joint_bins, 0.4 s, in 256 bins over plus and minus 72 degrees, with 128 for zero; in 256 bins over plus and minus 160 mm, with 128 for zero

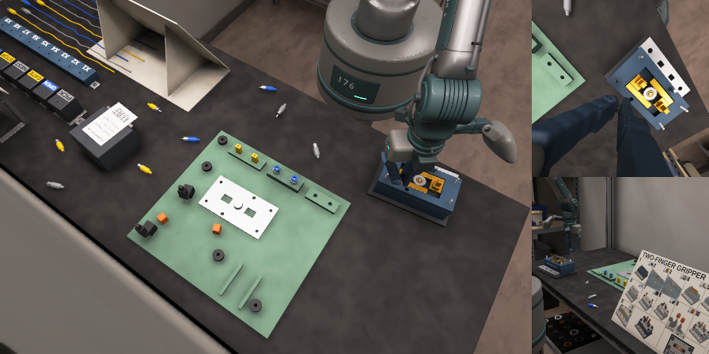R joints -27 28 111 3 41 -10, 475 234 121, -2 3 -100, -56 83 4, 6. Torso joints 220. Base. Camera 948 195 810, -41 -27 -87, -53 85 -1

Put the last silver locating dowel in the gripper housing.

124 132 129 130 123 128 1 128 128 128 128
